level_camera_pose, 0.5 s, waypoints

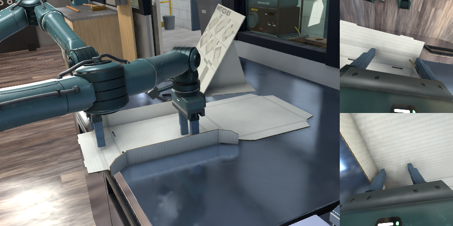R 22 425 839, 0 100 0, -34 0 94, 60. L -231 416 873, 1 100 0, -34 0 94, 110. Camera 1339, -3 39 92, 100 7 0
R505606460500600500466500594060 L442604468501600500466500594110

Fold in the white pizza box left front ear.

R505609460500600500466500594060 L458605468500600500466500594110
